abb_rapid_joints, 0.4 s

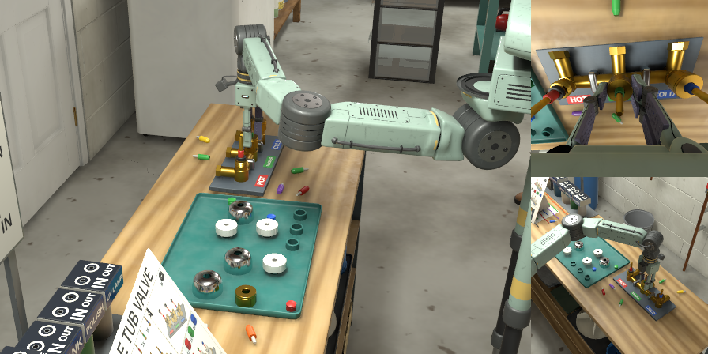R joints -28 95 82 86 -95 -98 118, 774 -153 81, 0 0 -100, 6 -100 0, 37. Torso joints 561. Camera 205 1430 869, 28 -84 -47, -95 -32 1
MoveAbsJ [-27.6,94.9,82.5,85.8,-94.5,-97.8,117.9], vmax, fine, tool0;
g_MoveTo 37.3;
Set_torso [561.2];

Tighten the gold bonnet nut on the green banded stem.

MoveAbsJ [-27.5,94.8,82.5,85.8,-94.5,-97.8,118.4], vmax, fine, tool0;
g_MoveTo 47.5;
